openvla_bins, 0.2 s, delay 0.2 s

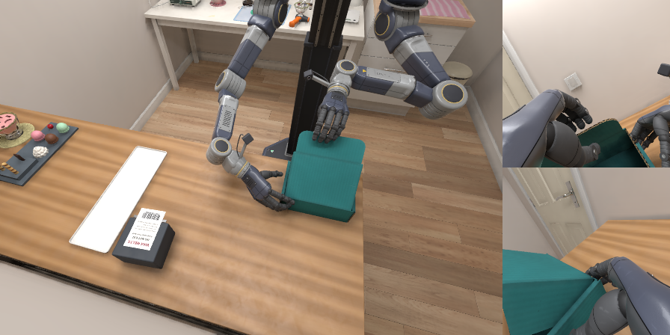R 105 65 752, 83 16 53, 21 79 -58, 95, tips 15 -8 124, 21 101 126, 4 102 125, -12 103 122, -28 101 104. L 188 -89 679, -32 92 20, 18 -14 97, 30, tips 15 -24 124, 21 -69 125, 4 -69 125, -13 -70 122, -28 -71 110. Base. Camera 712, -1 -59 -81

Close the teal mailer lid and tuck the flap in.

128 128 128 128 128 128 251 128 128 128 128 128 128 128 128 128 128 128 128 128 128 128 128 128 128 128 128 128 53 128 128 128 128 129 128 128 129 128 128 128 128 128 128 128 128 128 128
